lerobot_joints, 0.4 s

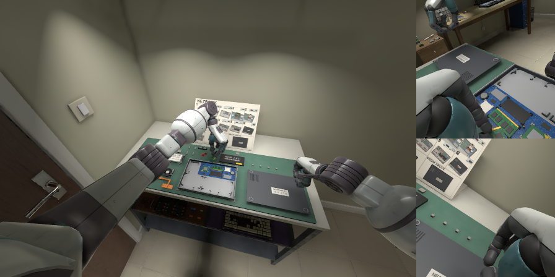R joints 41 62 -46 124 31 -69 56, 596 -279 144, 6 0 -100, 100 0 6, 0, tips 24 46 133, 27 71 135, 9 54 93. L joints 66 14 -40 49 76 -107 -81, 727 112 86, -26 12 -96, 37 93 2, 0, tips 20 -44 154, 24 -69 155, 9 -55 82. Torso joints 554. Base. Head 13 41. Camera 130 19 722, 74 17 -65, 22 -98 0
{"right_j1.pos": 40.8, "right_j2.pos": 62.2, "right_j3.pos": -46.1, "right_j4.pos": 124.1, "right_j5.pos": 30.7, "right_j6.pos": -68.8, "right_j7.pos": 56.1, "right_grip.pos": 0, "right_thumb_x.pos": 24.2, "right_thumb_y.pos": 46.2, "right_thumb_z.pos": 133.3, "right_index_x.pos": 27.0, "right_index_y.pos": 70.8, "right_index_z.pos": 135.4, "right_middle_x.pos": 8.7, "right_middle_y.pos": 54.5, "right_middle_z.pos": 92.7, "left_j1.pos": 65.7, "left_j2.pos": 13.6, "left_j3.pos": -39.9, "left_j4.pos": 48.8, "left_j5.pos": 76.0, "left_j6.pos": -107.5, "left_j7.pos": -81.2, "left_grip.pos": 0, "left_thumb_x.pos": 20.5, "left_thumb_y.pos": -43.8, "left_thumb_z.pos": 153.8, "left_index_x.pos": 24.4, "left_index_y.pos": -69.0, "left_index_z.pos": 155.5, "left_middle_x.pos": 8.8, "left_middle_y.pos": -55.1, "left_middle_z.pos": 82.4, "t1.pos": 553.8, "forward.pos": 0.0, "left.pos": 0.0, "turn_left.pos": 0.0, "pan.pos": 12.8, "tilt.pos": 40.9}

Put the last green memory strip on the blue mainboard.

{"right_j1.pos": 40.7, "right_j2.pos": 62.2, "right_j3.pos": -46.1, "right_j4.pos": 124.1, "right_j5.pos": 30.7, "right_j6.pos": -68.8, "right_j7.pos": 56.1, "right_grip.pos": 0, "right_thumb_x.pos": 24.3, "right_thumb_y.pos": 46.7, "right_thumb_z.pos": 132.7, "right_index_x.pos": 26.8, "right_index_y.pos": 70.7, "right_index_z.pos": 135.3, "right_middle_x.pos": 8.7, "right_middle_y.pos": 54.6, "right_middle_z.pos": 92.7, "left_j1.pos": 70.4, "left_j2.pos": 14.9, "left_j3.pos": -58.4, "left_j4.pos": 51.8, "left_j5.pos": 85.3, "left_j6.pos": -113.3, "left_j7.pos": -95.4, "left_grip.pos": 0, "left_thumb_x.pos": 21.7, "left_thumb_y.pos": -52.1, "left_thumb_z.pos": 151.4, "left_index_x.pos": 25.3, "left_index_y.pos": -61.5, "left_index_z.pos": 153.2, "left_middle_x.pos": 8.8, "left_middle_y.pos": -56.1, "left_middle_z.pos": 79.4, "t1.pos": 553.7, "forward.pos": 0.0, "left.pos": -0.1, "turn_left.pos": 0.0, "pan.pos": 12.8, "tilt.pos": 40.9}
